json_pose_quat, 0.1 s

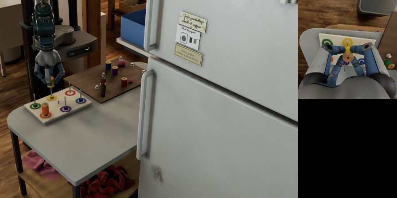R 476 -344 115, 0 0 -100, 63 78 0, 26, tips 0 -21 157, 23 0 157, 0 24 157, -22 0 157. Camera 1808 -1103 988, -57 62 -54, 70 71 7
{"arm": {"position": [0.476, -0.344, 0.115], "rotation": [0.002, 0.335, 0.942, 0.001], "gripper": 0.026, "thumb": [0.000, -0.021, 0.157], "index": [0.023, 0.000, 0.157], "middle": [0.000, 0.024, 0.157], "ring": [-0.022, 0.000, 0.157]}}

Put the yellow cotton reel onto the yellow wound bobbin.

{"arm": {"position": [0.476, -0.344, 0.095], "gripper": 0.011, "thumb": [0.000, -0.013, 0.154], "index": [0.013, 0.000, 0.153], "middle": [0.000, 0.012, 0.152], "ring": [-0.010, 0.000, 0.151]}}
